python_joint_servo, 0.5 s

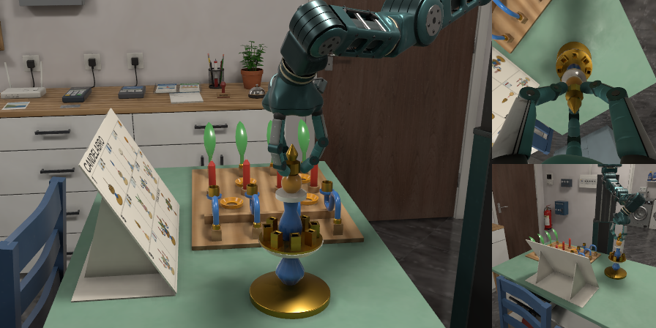R joints -14 67 31 -40 -109 -80, 646 77 258, 0 0 -100, 10 99 0, 25, tips 0 -21 152, 18 10 152, -18 11 153. Torso joints 833. Base. Camera 1166 828 571, -47 -82 -32, -87 50 -1
arm.servo_j([-0.251, 1.170, 0.542, -0.692, -1.906, -1.390])
arm.gripper.move(0.025)
arm.move_thumb(0.000, -0.021, 0.152)
arm.move_index(0.018, 0.010, 0.152)
arm.move_middle(-0.018, 0.011, 0.153)
torso.move(0.833)
base.move(0.000, 0.000, 0.000)

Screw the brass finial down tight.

arm.servo_j([-0.246, 0.890, 1.154, -0.616, -1.669, -2.213])
arm.gripper.move(0.032)
arm.move_thumb(0.000, -0.025, 0.152)
arm.move_index(0.021, 0.012, 0.151)
arm.move_middle(-0.021, 0.013, 0.153)
